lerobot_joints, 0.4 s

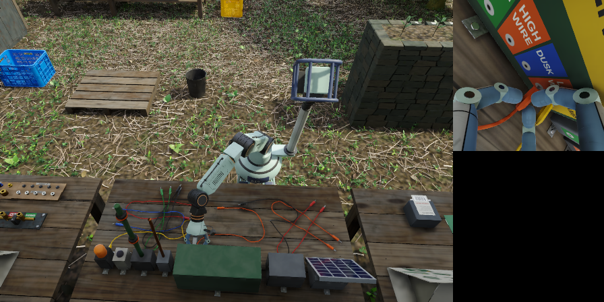R joints 35 31 63 39 43 9, 682 -335 41, 65 -3 -76, 35 -88 33, 14, tips 0 -17 133, 11 6 131, -13 8 132. Torso joints 26. Base. Camera 1261 -175 1359, -67 -2 -74, -3 100 0
{"j1.pos": 34.5, "j2.pos": 31.5, "j3.pos": 62.9, "j4.pos": 39.3, "j5.pos": 43.1, "j6.pos": 9.0, "grip.pos": 10, "thumb_x.pos": 0.0, "thumb_y.pos": -17.4, "thumb_z.pos": 133.2, "index_x.pos": 11.0, "index_y.pos": 6.4, "index_z.pos": 130.5, "middle_x.pos": -13.0, "middle_y.pos": 8.1, "middle_z.pos": 131.7, "t1.pos": 25.6, "forward.pos": 0.0, "left.pos": 0.0, "turn_left.pos": 0.0}

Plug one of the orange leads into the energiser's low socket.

{"j1.pos": 36.9, "j2.pos": 26.7, "j3.pos": 77.6, "j4.pos": 65.3, "j5.pos": 34.9, "j6.pos": -18.0, "grip.pos": 18, "thumb_x.pos": 0.0, "thumb_y.pos": -17.3, "thumb_z.pos": 132.1, "index_x.pos": 19.9, "index_y.pos": 11.6, "index_z.pos": 134.8, "middle_x.pos": -17.8, "middle_y.pos": 10.0, "middle_z.pos": 133.6, "t1.pos": 25.6, "forward.pos": 0.1, "left.pos": -0.1, "turn_left.pos": 0.0}
